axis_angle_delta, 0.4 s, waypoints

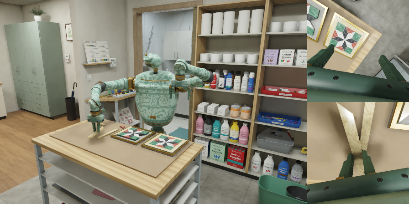R 592 -302 953, 0 0 -100, -2 100 0, 22. L 482 285 1218, 0 1 -100, 0 100 1, 110. Base. Camera 1872 508 1555, -93 -27 -26, -28 96 0

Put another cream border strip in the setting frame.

right position: -1.0 8.9 0.1; rotation: 0.01 0.00 1.00 30.1; gripper: 1.4
left position: 0.0 0.0 0.0; rotation: -0.98 0.05 0.21 0.3
base: 0.0 0.0 0.0
